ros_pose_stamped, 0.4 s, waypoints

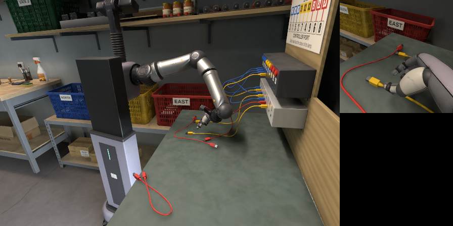R 72 -452 58, -17 62 -76, 96 28 1, 10, tips 13 23 105, 13 56 105, 5 36 62, -9 34 55. Base. Camera -777 -795 521, 79 48 -39, 49 -87 -7
pose: {position: {x: 0.0718, y: -0.4520, z: 0.0581}, orientation: {x: -0.564, y: -0.751, z: -0.210, w: 0.273}}
gripper: {position: 0.0104}
thumb: {thumb_x: 0.0130, thumb_y: 0.0231, thumb_z: 0.1048}
index: {index_x: 0.0128, index_y: 0.0561, index_z: 0.1053}
middle: {middle_x: 0.0051, middle_y: 0.0363, middle_z: 0.0624}
ring: {ring_x: -0.0086, ring_y: 0.0337, ring_z: 0.0552}
base: {forward: 0.0000, left: 0.0000, turn_left: 0.000}

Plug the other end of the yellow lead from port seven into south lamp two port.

pose: {position: {x: 0.0690, y: -0.4522, z: 0.0582}, orientation: {x: -0.562, y: -0.752, z: -0.213, w: 0.270}}
gripper: {position: 0.0103}
thumb: {thumb_x: 0.0127, thumb_y: 0.0225, thumb_z: 0.1046}
index: {index_x: 0.0127, index_y: 0.0558, index_z: 0.1053}
middle: {middle_x: 0.0047, middle_y: 0.0368, middle_z: 0.0619}
ring: {ring_x: -0.0087, ring_y: 0.0339, ring_z: 0.0550}
base: {forward: -0.0012, left: -0.0001, turn_left: 0.000}
